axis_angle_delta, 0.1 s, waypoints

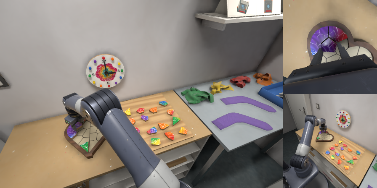R 619 327 63, 15 15 -98, 72 -70 0, 51. Base. Camera 22 126 709, 73 -26 -63, -34 -94 0

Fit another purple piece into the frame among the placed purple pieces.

position: 0.0 0.0 -0.5; rotation: 0.12 -0.09 -0.99 0.5; gripper: 4.1
base: 0.0 0.0 0.0
